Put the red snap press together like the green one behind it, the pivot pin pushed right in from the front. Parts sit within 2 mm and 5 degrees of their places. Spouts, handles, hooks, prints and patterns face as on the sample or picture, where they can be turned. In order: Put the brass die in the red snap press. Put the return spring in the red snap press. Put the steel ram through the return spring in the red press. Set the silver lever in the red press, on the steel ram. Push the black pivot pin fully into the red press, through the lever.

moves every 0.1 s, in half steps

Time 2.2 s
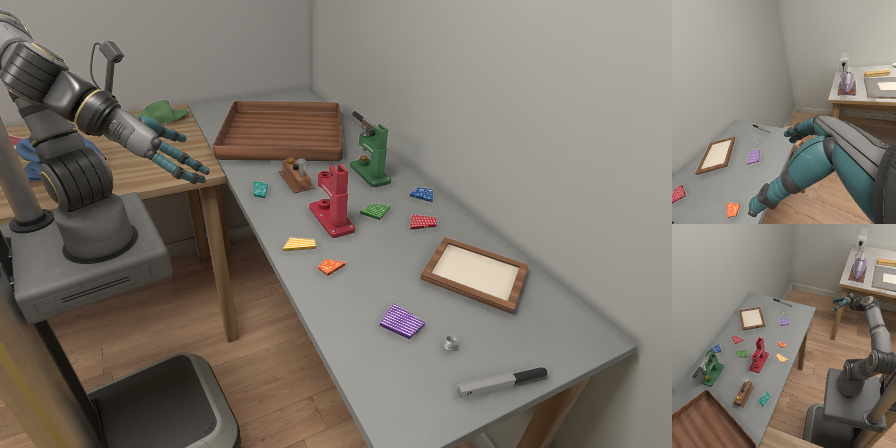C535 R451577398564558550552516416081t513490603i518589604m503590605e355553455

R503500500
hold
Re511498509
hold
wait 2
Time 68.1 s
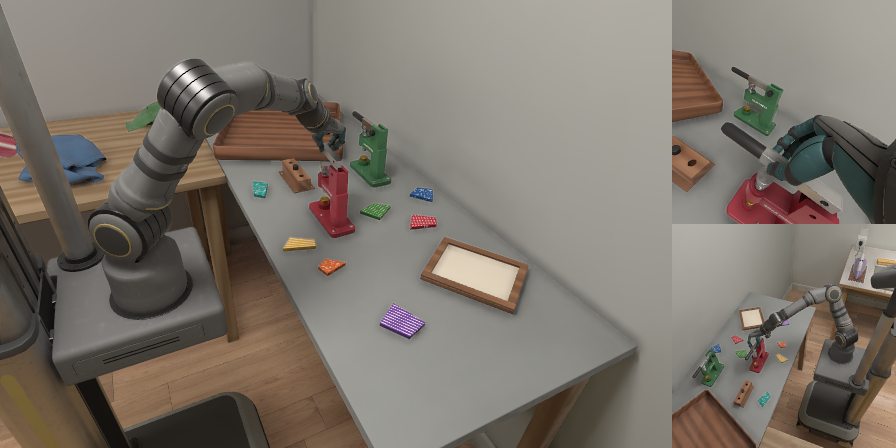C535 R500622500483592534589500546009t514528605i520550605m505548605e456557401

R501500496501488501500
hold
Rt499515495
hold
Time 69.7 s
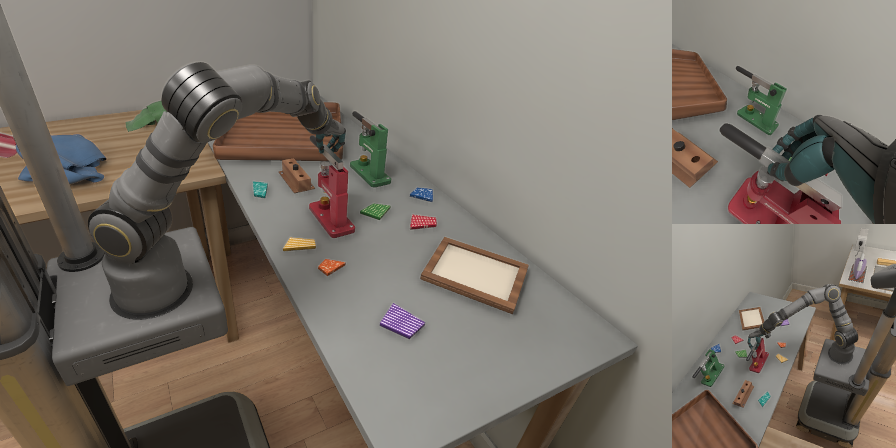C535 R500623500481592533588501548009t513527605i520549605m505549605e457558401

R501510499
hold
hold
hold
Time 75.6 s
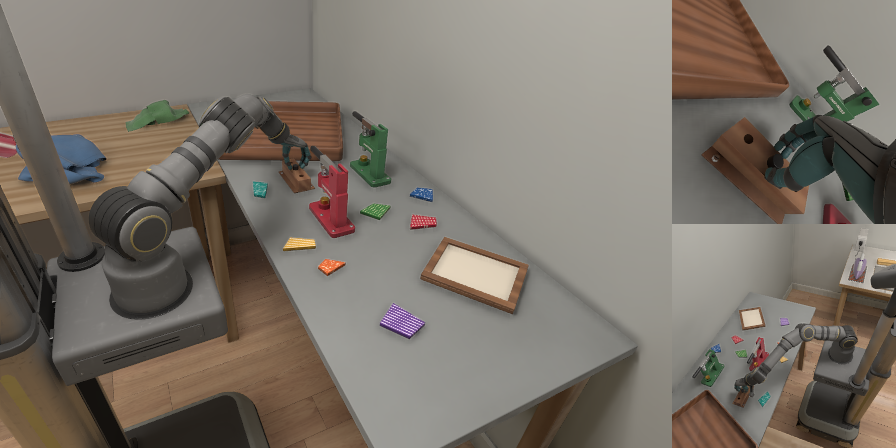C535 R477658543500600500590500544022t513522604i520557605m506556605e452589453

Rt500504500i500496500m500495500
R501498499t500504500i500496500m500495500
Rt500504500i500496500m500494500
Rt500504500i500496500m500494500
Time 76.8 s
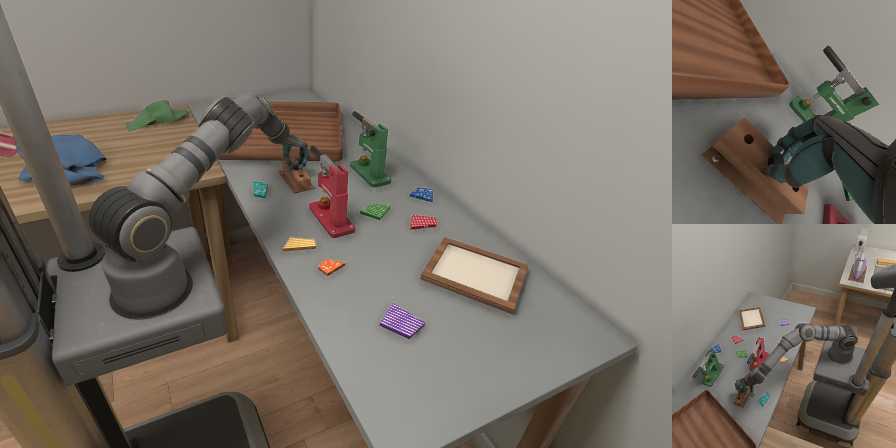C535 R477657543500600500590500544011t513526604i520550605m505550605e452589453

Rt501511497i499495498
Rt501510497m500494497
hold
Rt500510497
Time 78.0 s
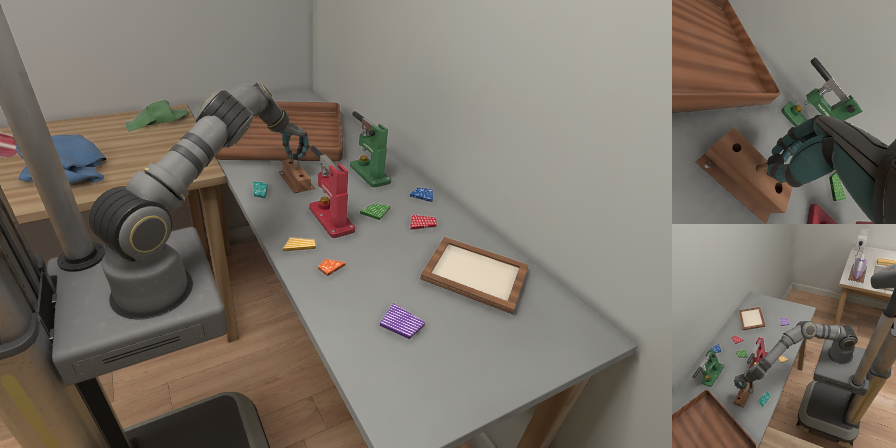C535 R477647542500600501590499543010t513526604i520549605m506550605e451585451

R492426463523518495500
R488442447531526495500
R484464438538532493500
R484480432541534494500
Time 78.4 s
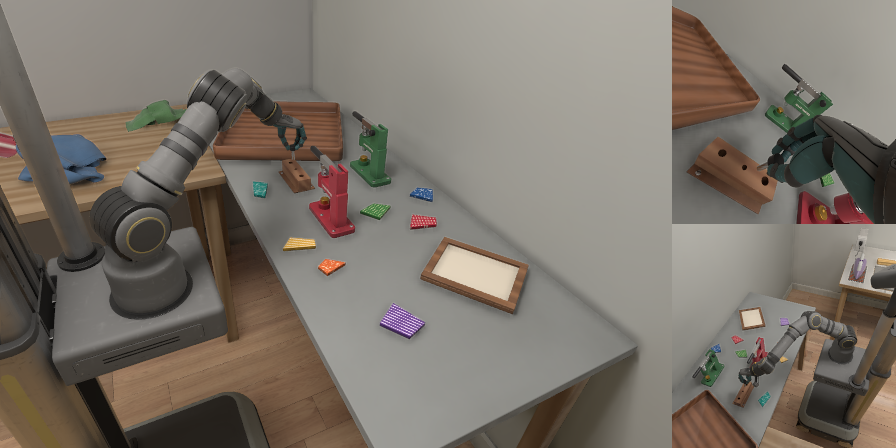C535 R475639537504599514594492533010t513526604i520549605m506550605e451573443

R483490430543536495500
R484494429543536495500
R484494429543536495500
R484494432544536494500
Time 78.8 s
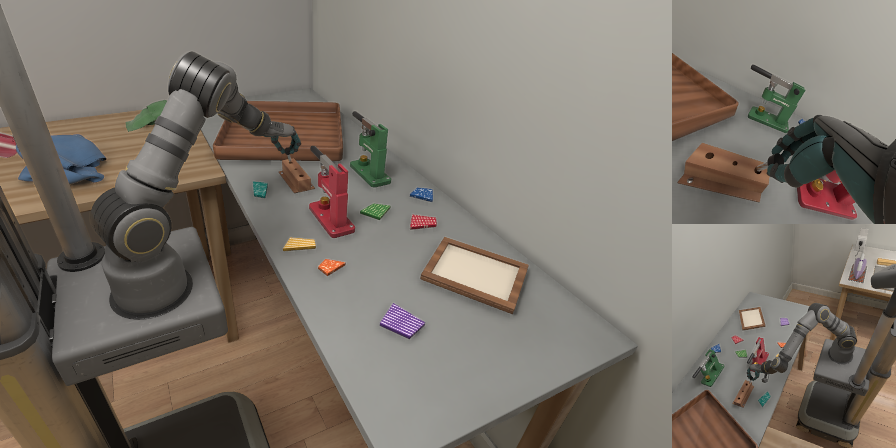C535 R472637527512592536598483510010t512526604i520549605m506550605e447563436

R487494432543536492500
R490496435543536492500
R492496435544536494500
R495496435544536494500
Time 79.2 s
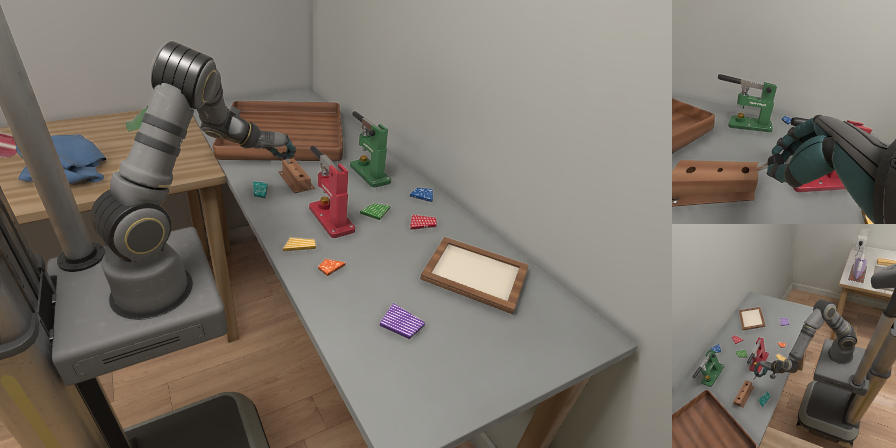C535 R471636518524582552597479488010t512526604i520549605m506550605e442558431

R498496435544536494500
R499496436544536494500
R504496438544536494500
R508496439543536492500
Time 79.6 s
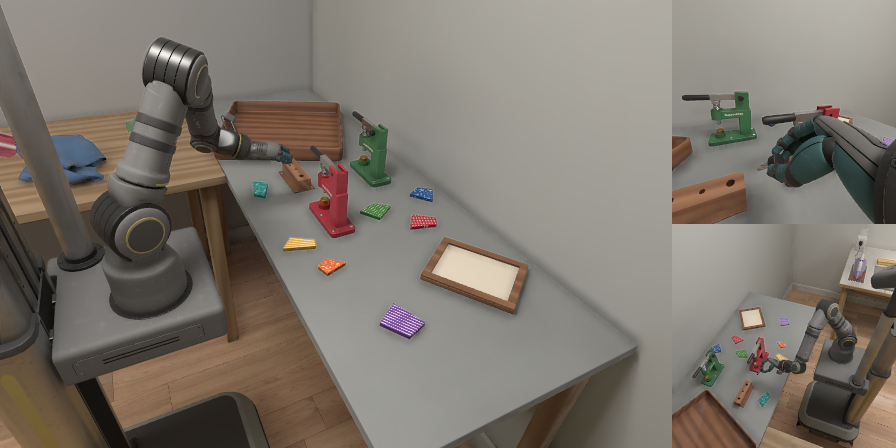C535 R471635509537568564592481466010t512526604i520549605m506550605e440556430

R511496439543536492500
R512496441543536492500
R516496442544536494500
R521496441544536494500
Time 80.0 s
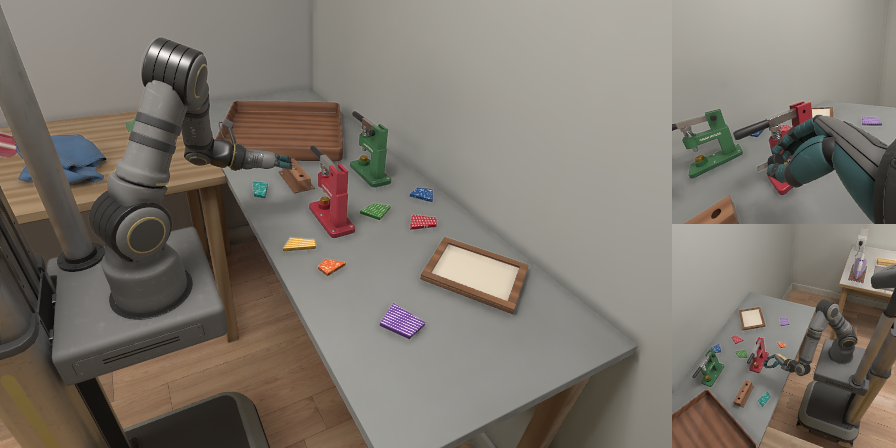C535 R473634500551551569584487447010t512526604i520549605m506550605e439557431

R523496441544536494500
R525496442543536492500
R526496444541536494500
R528496445543536492500
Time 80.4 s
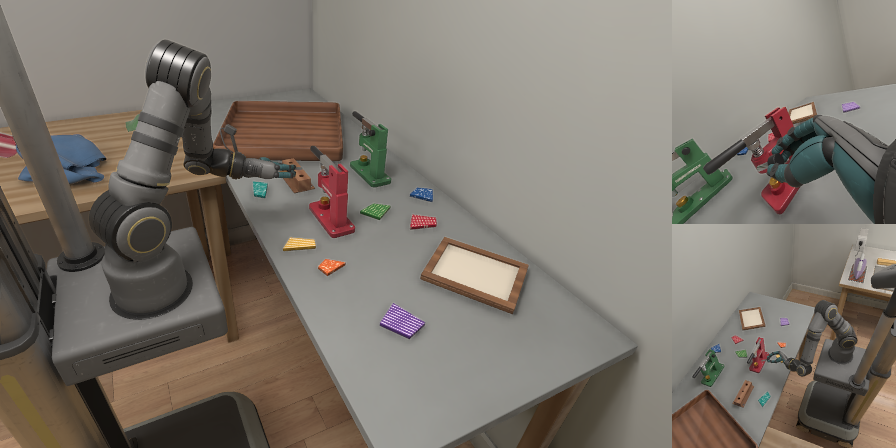C535 R477633492565534567572498431010t512526604i520549605m506550605e440558432

R529496447543536492500
R529498447543536492500
R529498447544536494500
R530496445544536494500
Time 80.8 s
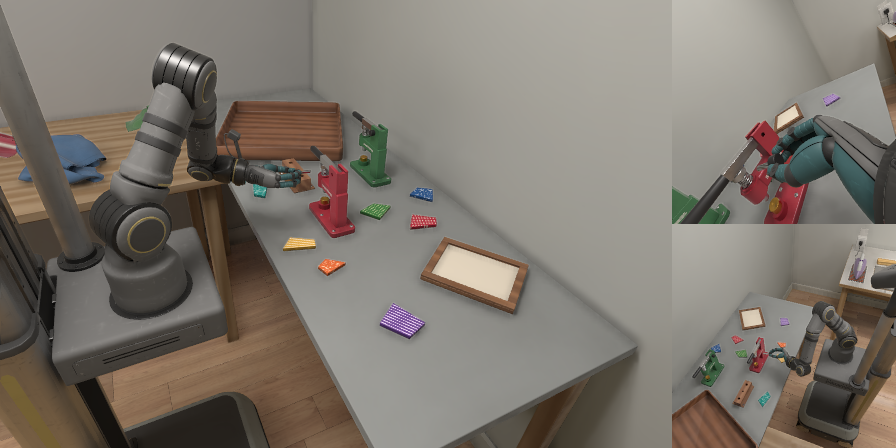C535 R482632484578517560559512420010t512526604i520549605m506550605e442559434

R530496445543536492500t501513496m499492496
R530496448541536494500
R535496461535530493500
R540496475528524495500
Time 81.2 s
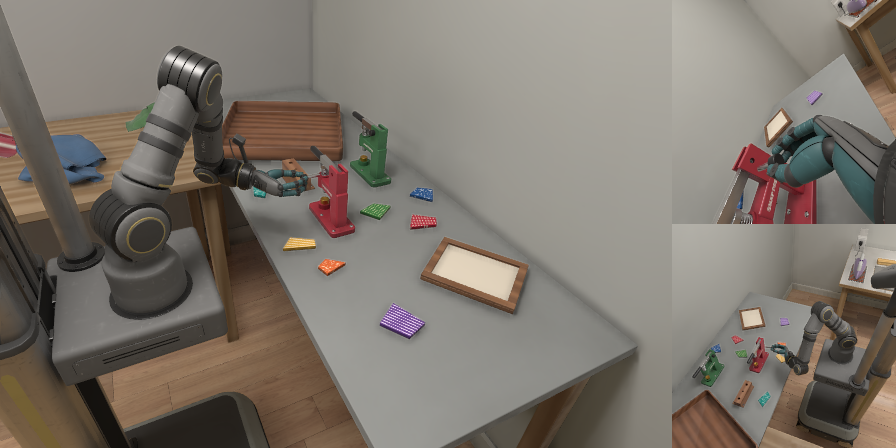C535 R487631476588503548545528415010t513526604i520549605m505549605e444561434

R538498491
R534498500
R523500503
hold
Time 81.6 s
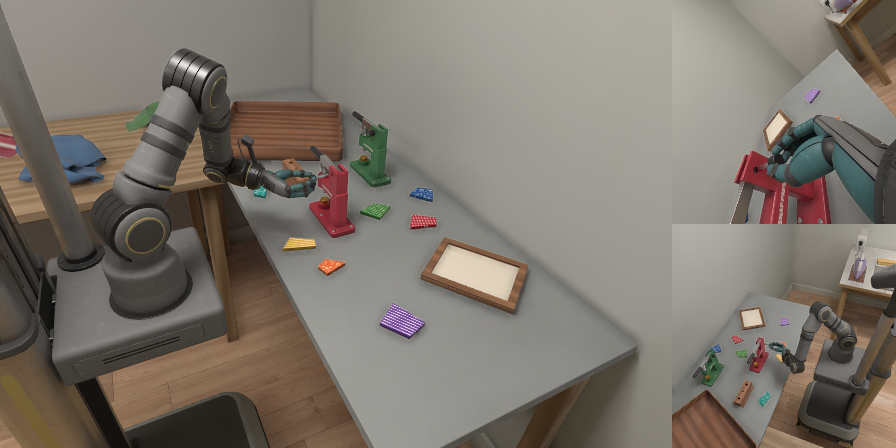C535 R491631476590500544541532415010t513526604i520549605m505549605e445562434

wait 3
R501498499
hold
hold
R504500501501502501500
R507500504501504501500
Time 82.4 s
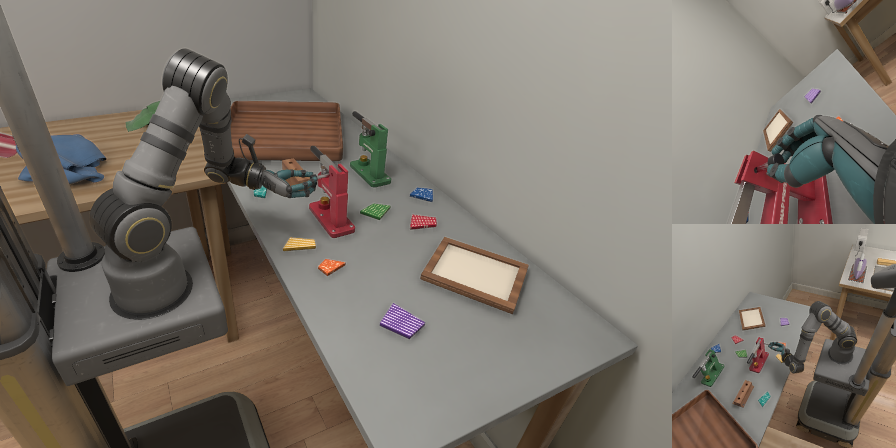C535 R492631476590500544541532415010t513526604i520549605m505549605e446562434

R510500504
R511500503
R511500503
R511500503
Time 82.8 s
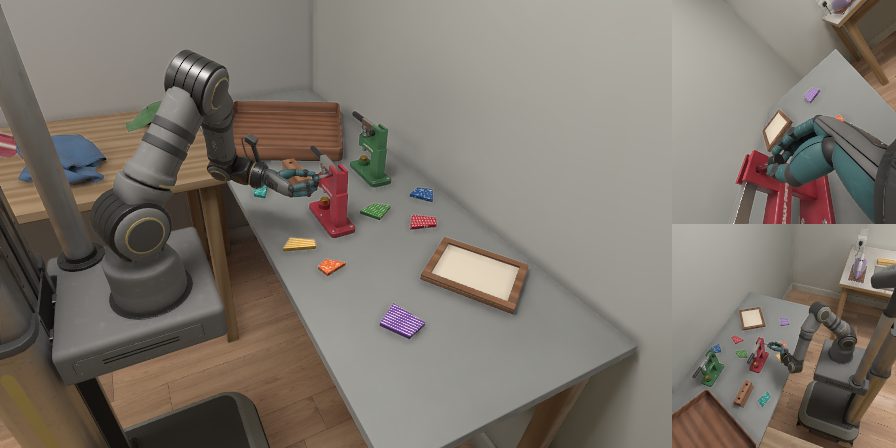C535 R493631477591500542540532414010t513526604i520549605m505549605e446562435

R508500503
hold
Rt501514495m500492496
Rt501516495i498492497m500491496
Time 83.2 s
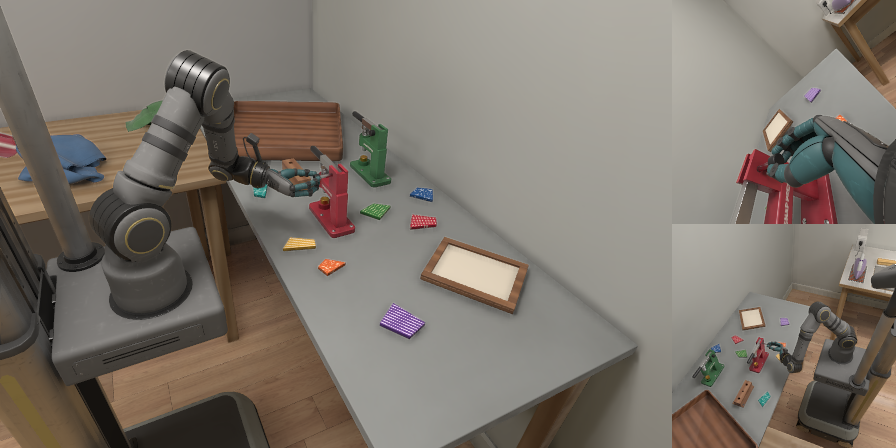C535 R494631477591500542540532414010t513526604i520549605m505549605e446562435

Rt501518494m500490495
Rt502519493i498491496
hold
hold
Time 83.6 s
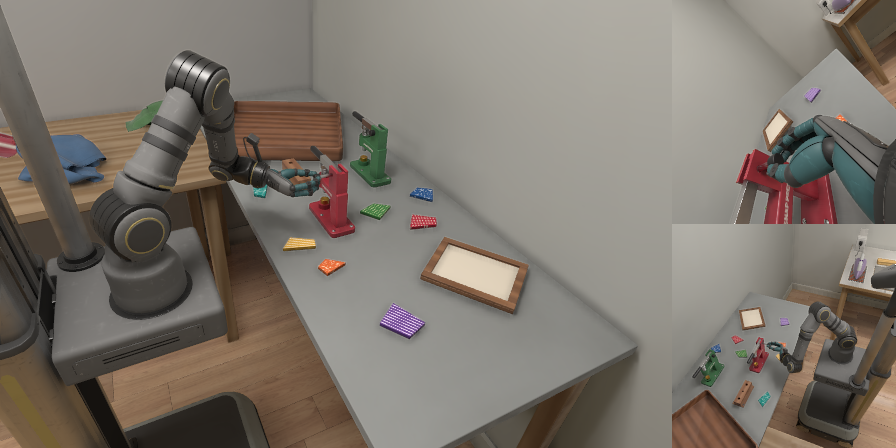C535 R494631477591500542540532414010t513526604i520549605m506549605e446562435

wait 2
R506498500
R507500502501500499500
R508500503
R510500504
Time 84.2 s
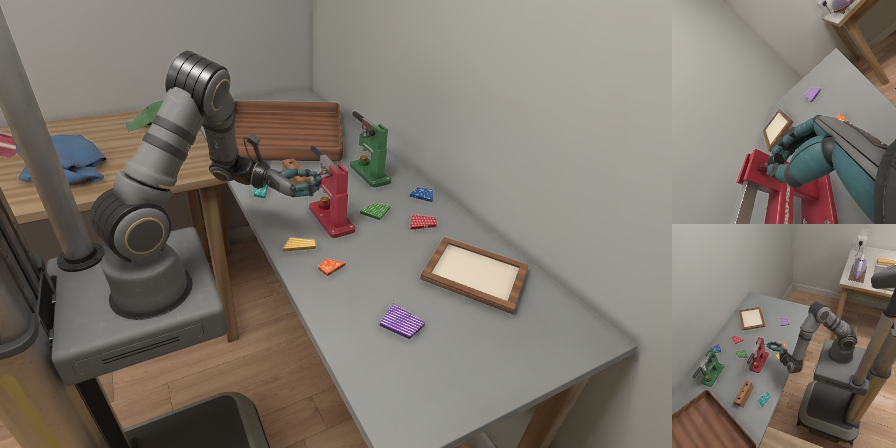C535 R494631477591500542540532414010t513526604i520549605m506549605e447563435

hold
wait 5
R508498503
R514498506499500501500
R517498509
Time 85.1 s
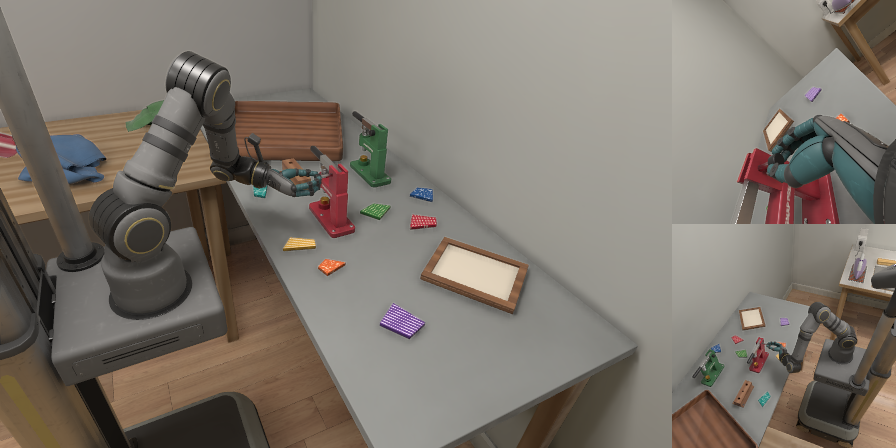C535 R495631478591500542540532414010t513526604i520549605m506550605e447563435

R520498509
R521498510i498492497m498489494
R523500509
R523500509
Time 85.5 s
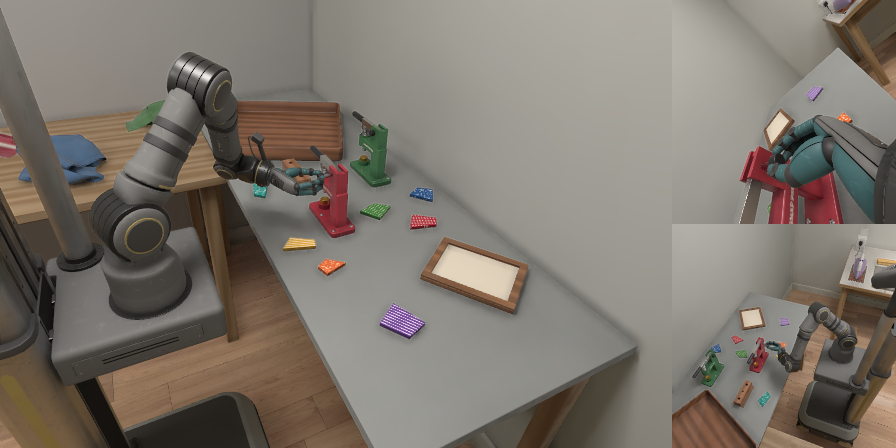C535 R496631479591501542539532414010t513527604i519549605m505549604e447563435

R523500509
R524498510
R524498510
R523500509
